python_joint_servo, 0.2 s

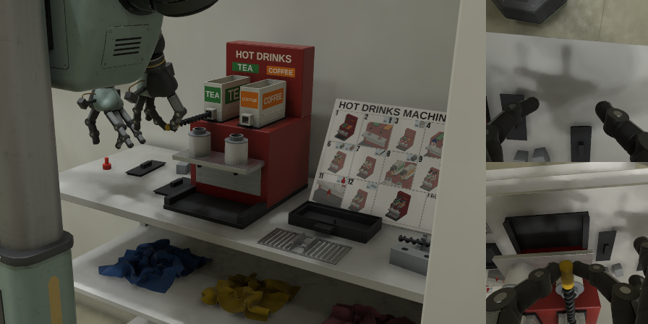R joints 114 -12 -113 126 -66 -11 130, 347 59 243, 33 3 -94, -9 100 0, 8, tips 0 -14 143, 23 77 145, 0 12 146, -23 77 145. L joints 97 64 -123 124 -65 -12 61, 384 317 151, 0 -1 -100, -8 100 -1, 61, tips 0 41 145, 23 -102 129, 0 -38 146, -23 -103 129. Torso joints 842. Base. Camera -630 -861 576, 77 56 -30, 59 -81 2
right.servo_j([1.996, -0.214, -1.973, 2.194, -1.152, -0.189, 2.270])
right.gripper.move(0.008)
right.move_thumb(0.000, -0.014, 0.143)
right.move_index(0.023, 0.077, 0.145)
right.move_middle(0.000, 0.012, 0.146)
right.move_ring(-0.023, 0.077, 0.145)
left.servo_j([1.691, 1.112, -2.148, 2.158, -1.137, -0.202, 1.063])
left.gripper.move(0.061)
left.move_thumb(0.000, 0.041, 0.145)
left.move_index(0.023, -0.102, 0.129)
left.move_middle(0.000, -0.038, 0.146)
left.move_ring(-0.023, -0.103, 0.129)
torso.move(0.842)
base.move(0.000, 0.000, 0.000)

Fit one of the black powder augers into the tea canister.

right.servo_j([1.995, -0.211, -1.975, 2.192, -1.150, -0.190, 2.265])
right.gripper.move(0.000)
right.move_thumb(0.000, 0.016, 0.126)
right.move_middle(0.000, -0.034, 0.110)
left.move_thumb(0.000, 0.040, 0.145)
